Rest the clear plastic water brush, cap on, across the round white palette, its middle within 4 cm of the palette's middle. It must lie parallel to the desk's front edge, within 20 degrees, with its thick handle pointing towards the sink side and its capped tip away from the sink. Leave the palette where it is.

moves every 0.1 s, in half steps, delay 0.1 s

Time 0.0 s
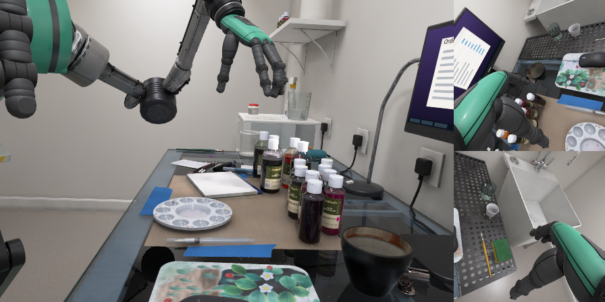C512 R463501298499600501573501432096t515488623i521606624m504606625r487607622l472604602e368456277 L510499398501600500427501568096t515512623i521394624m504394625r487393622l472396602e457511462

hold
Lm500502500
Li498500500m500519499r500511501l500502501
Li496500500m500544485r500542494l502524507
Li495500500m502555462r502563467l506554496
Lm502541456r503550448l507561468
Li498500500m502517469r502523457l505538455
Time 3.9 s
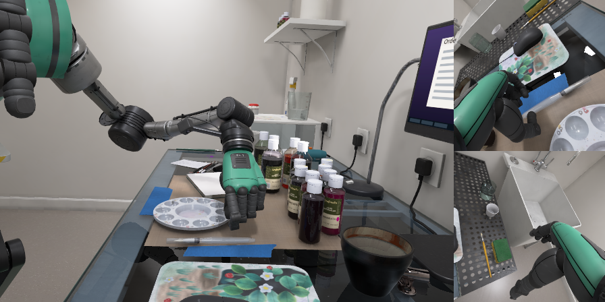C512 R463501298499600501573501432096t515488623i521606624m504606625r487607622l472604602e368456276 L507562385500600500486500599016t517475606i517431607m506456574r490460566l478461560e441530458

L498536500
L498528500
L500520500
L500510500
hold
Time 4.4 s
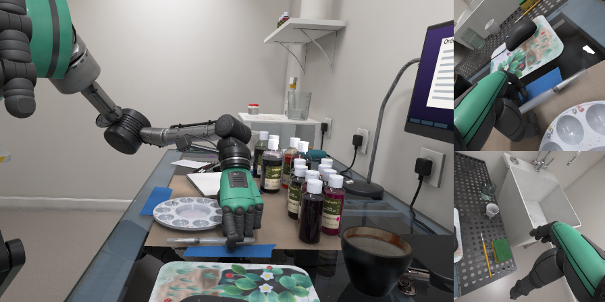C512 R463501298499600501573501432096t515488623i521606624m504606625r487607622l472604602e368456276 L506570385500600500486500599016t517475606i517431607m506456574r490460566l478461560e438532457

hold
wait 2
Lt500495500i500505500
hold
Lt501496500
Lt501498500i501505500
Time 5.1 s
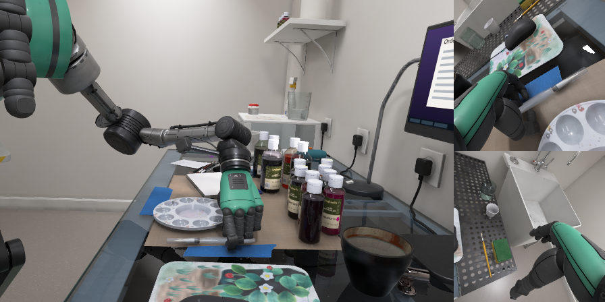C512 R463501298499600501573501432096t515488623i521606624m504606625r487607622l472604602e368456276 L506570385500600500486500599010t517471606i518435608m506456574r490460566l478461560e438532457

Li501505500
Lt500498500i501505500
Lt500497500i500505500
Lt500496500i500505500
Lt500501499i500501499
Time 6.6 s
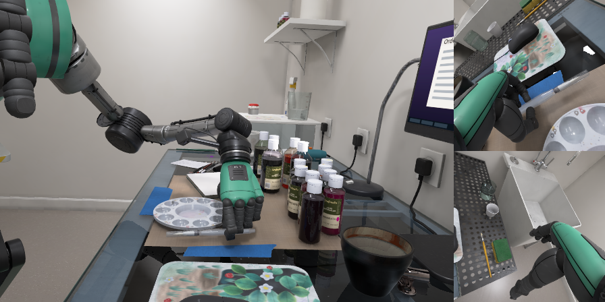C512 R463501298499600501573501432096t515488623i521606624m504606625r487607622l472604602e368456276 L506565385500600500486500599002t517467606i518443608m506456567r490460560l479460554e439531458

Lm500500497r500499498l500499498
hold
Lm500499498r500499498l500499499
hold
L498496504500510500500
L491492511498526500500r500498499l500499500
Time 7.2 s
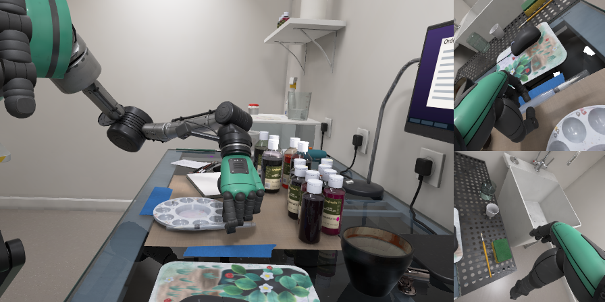C512 R463501298499600501573501432096t515488623i521606624m504606625r487607622l472604602e368456276 L506563385500600500486500599002t517467606i518443608m506455563r490458556l478459551e440530458

L484488518498542500500
L477488524500554500500
L475488525500560500500
L473488529500562500500
L470490531500562502500
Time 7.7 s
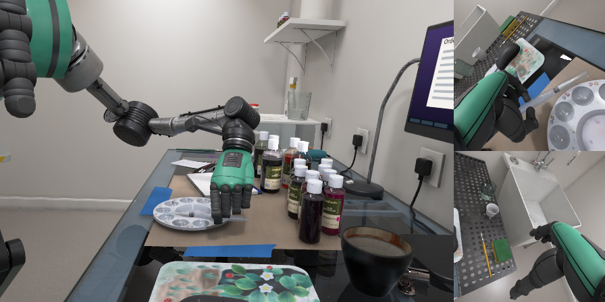C512 R463501298499600501573501432096t515488623i521606624m504606625r487607622l472604602e368456276 L502561389500600500523500597003t517467606i518443608m506455563r490457556l478458551e444526460

L468492533500562502500
L470494533500562502500
L470496531500562500500e526458517
L471500529500562500500e533438526
L473504529500562500500e535430526
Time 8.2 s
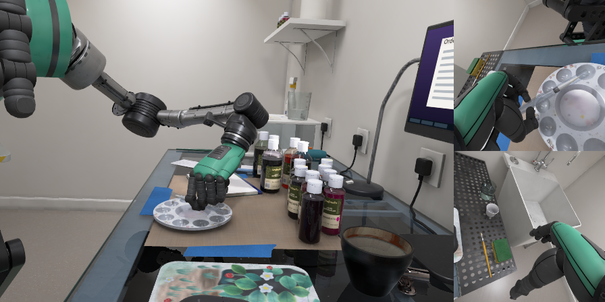C512 R463501298499600501573501432096t515488623i521606624m504606625r487607622l472604602e368456276 L494559398501600500574500567003t517467606i518443608m506455563r490457556l478458551e451516464

L475508527500562502500e533440514
L477510524500560502500e532448506
L482512518500554500500e526460499
L484514514500548500500e523468494
L489514511500538500500e519478492
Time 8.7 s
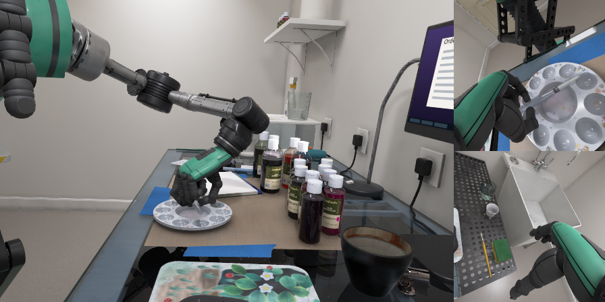C512 R463501298499600501573501432096t515488623i521606624m504606625r487607622l472604602e368456276 L488562404500600500598500522003t517467606i518443608m506455563r490457556l478458551e458503466

L491518509500528500500e511492493
L493522507500518502500
L496522504
L498518504500502500500
hold
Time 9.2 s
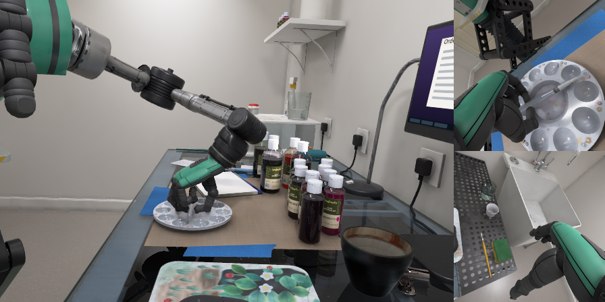C512 R463501298499600501573501432096t515488623i521606624m504606625r487607622l472604602e368456276 L486566406499600500600501503003t517467606i518443608m506455563r490457556l478458551e459503465

L500502500
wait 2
L500500500t500497499i500503499
Lt500500501i500501500
L500498500t500501500i500499500
Lt500502500i500498500
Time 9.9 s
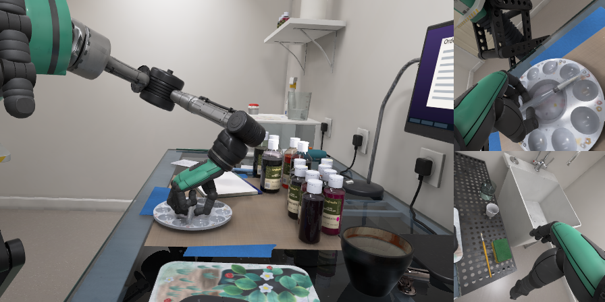C512 R463501298499600501573501432096t515488623i521606624m504606625r487607622l472604602e368456276 L486567406500600500600500503003t517467607i518442608m506455563r490457556l478458551e459504465

Lt500503499
L500496500t500503500i500497500
L500486500t500508501i499491500m500501504r500502504l501502502
L498474500t499512502i498486500m500501507l500501503e507472507
L498460500t498511500i498486500m500502507r500502507l501502505e513452510
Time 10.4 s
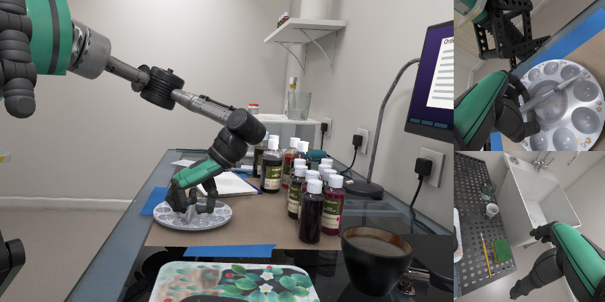C512 R463501298499600501573501432096t515488623i521606624m504606625r487607622l472604602e368456276 L486565406500600500600500503013t517474607i518435608m506456565r490458558l478459552e459503465

L500448500m500500506r500500504l500501504
L502436500t500502499m500500504r500500504
L500430500m500499503l500500502
L500432500r500500502
L498444500l501500502
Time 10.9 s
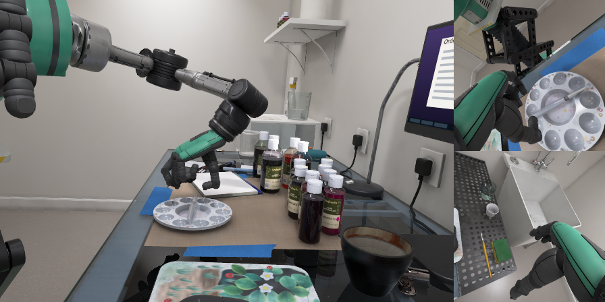C512 R463501298499600501573501432096t515488623i521606624m504606625r487607622l472604602e368456276 L486549406500600500600500504028t516482607i516423608m506456574r490459564l478460558e462488468

L500468500r500501501e500484504
L500488500r500501501
hold
hold
hold
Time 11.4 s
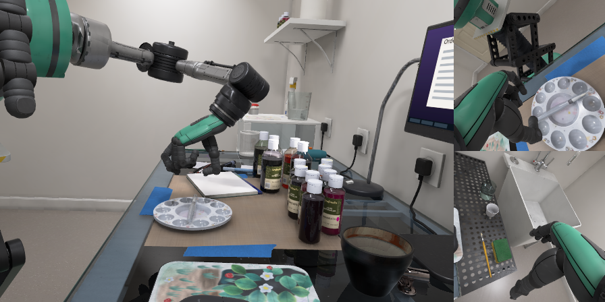C512 R463501298499600501573501432096t515488623i521606624m504606625r487607622l472604602e368456276 L486545406500600500600500504028t517482607i516423608m506456574r490460566l479460559e462486468

hold
hold
hold
hold
hold
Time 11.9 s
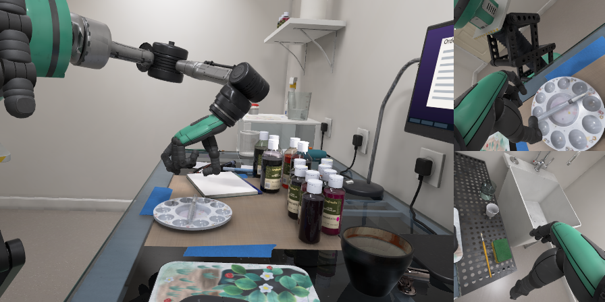C512 R463501298499600501573501432096t515488623i521606624m504606625r487607622l472604602e368456276 L486545406500600500600500504028t517482607i516423608m506456574r490460566l479460559e462486468

hold
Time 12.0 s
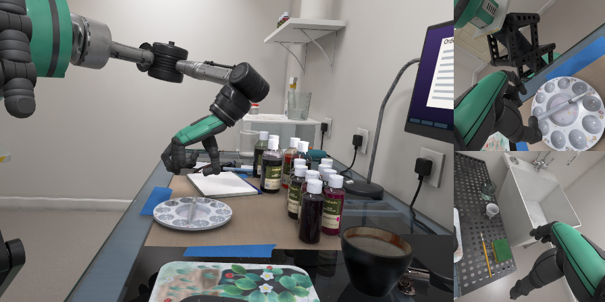C512 R463501298499600501573501432096t515488623i521606624m504606625r487607622l472604602e368456276 L486545406500600500600500504028t517482607i516423608m506456574r490460566l479460559e462486468

hold
hold
hold
hold
hold
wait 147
done
